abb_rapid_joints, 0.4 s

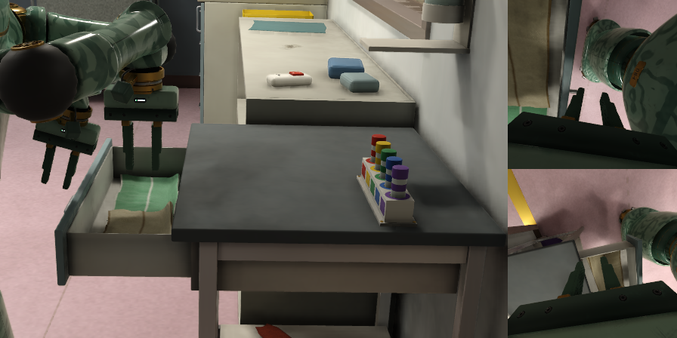R joints 118 45 -89 122 -117 114 130, 461 -167 883, 0 0 -100, -100 0 0, 30. L joints 102 18 -97 135 -116 98 -3, 273 44 776, -26 1 -96, -97 0 26, 30. Torso joints 152. Base. Camera 593 -1313 1258, 4 95 -32, 100 -3 3
T_ROB_R: MoveAbsJ [118.3,44.9,-88.6,121.9,-117.0,114.1,129.8], vmax, fine, tool0;
T_ROB_R: g_MoveTo 30.2;
T_ROB_L: MoveAbsJ [102.5,17.6,-96.9,135.2,-116.2,98.0,-3.4], vmax, fine, tool0;
T_ROB_L: g_MoveTo 30.2;
Set_torso [152.2];
Set_base [0.0,0.0,0.0];

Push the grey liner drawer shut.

T_ROB_R: MoveAbsJ [119.5,46.7,-89.0,121.3,-116.7,115.0,127.0], vmax, fine, tool0;
T_ROB_L: MoveAbsJ [98.2,16.7,-102.4,133.6,-122.0,94.6,-2.0], vmax, fine, tool0;
